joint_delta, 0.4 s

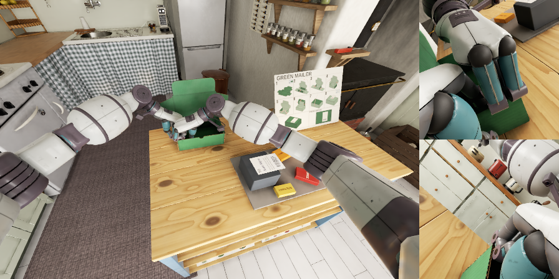R joints 81 33 -58 85 107 -58 -70, 753 11 44, 11 38 -92, -13 92 37, 33, tips 12 -3 152, 30 53 79, 8 50 80. L joints 96 27 -72 69 105 -71 -54, 795 14 31, -14 -4 -99, 0 100 -4, 8, tips 21 -46 151, 31 -74 153, 6 -75 153. Torso joints 419. Base. Head -13 45. Camera 216 -19 574, 69 -16 -71, -22 -97 0

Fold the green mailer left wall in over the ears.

R491492496484496504481498t496502500i500499501m500501500 L501494501486502497493498t501498499i500500501m500501500 T499 B500500500
